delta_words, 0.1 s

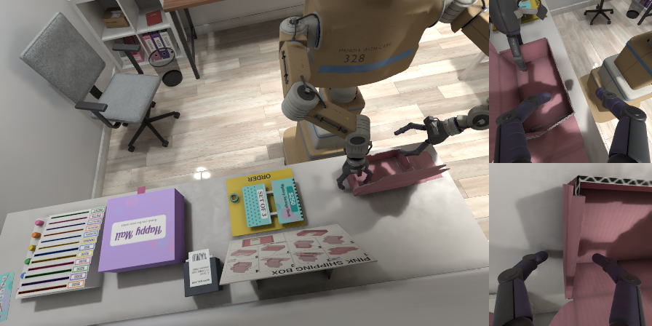R 331 940 348, 18 95 -25, 97 -14 18, 71, tips 0 -45 145, 0 43 145. L 503 857 477, -67 73 9, 16 3 99, 69, tips 0 48 146, 0 -38 140. Base. Camera 1767, -11 89 44, 99 12 0

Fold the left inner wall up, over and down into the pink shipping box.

R right 3 up 1 away 1 tipnear 1 tipleft 2 open 4t500499501i500502501 L right 61 up 3 near 6 tipnear 1 cw 13 tipright 6 close 12t500492494i500504493 B500500500
